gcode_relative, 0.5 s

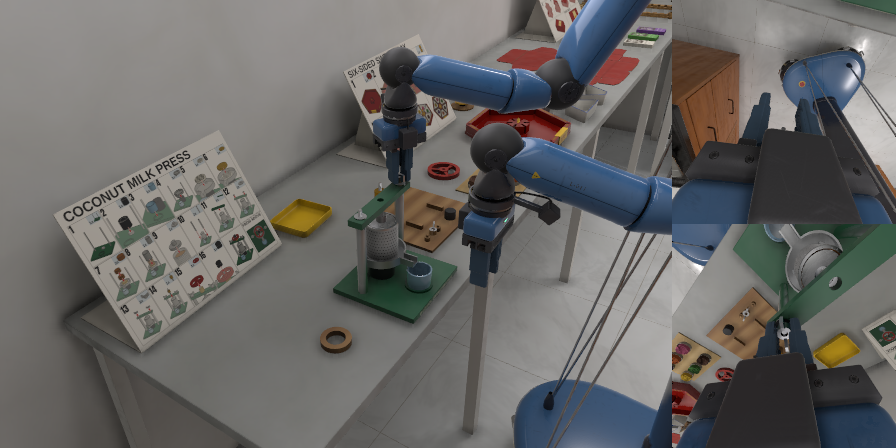R 549 -63 216, 0 0 -100, 83 55 0, 17. L 380 200 182, 0 0 -100, -40 -92 0, 34. Base. Camera 436 1015 788, 19 -82 -54, -98 -19 -6

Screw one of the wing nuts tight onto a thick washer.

T1 G91 G1 X0.3 Y-0.2 Z-0.3 A0.1 B-0.2 C-60.7 S7.5
